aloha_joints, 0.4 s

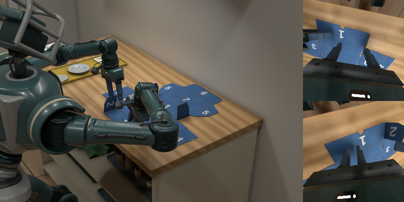R joints 87 43 -90 112 96 -62 68, 417 -52 28, 2 47 -88, 2 88 47, 19. L joints 78 32 -65 108 89 -100 72, 420 74 89, 0 -19 -98, 3 98 -19, 69. Torso joints 259. Base. Camera -378 -1295 964, 51 71 -50, 81 -58 0
[1.367, 0.556, -1.133, 1.878, 1.554, -1.747, 1.257, 0.63, 1.513, 0.742, -1.577, 1.957, 1.683, -1.084, 1.194, 0.17, 0.259, 0.000, 0.000, 0.000]

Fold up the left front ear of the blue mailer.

[1.188, 0.573, -1.097, 1.908, 1.495, -1.496, 1.212, 0.64, 1.505, 0.737, -1.586, 1.951, 1.678, -1.082, 1.194, 0.18, 0.258, 0.000, 0.000, 0.000]
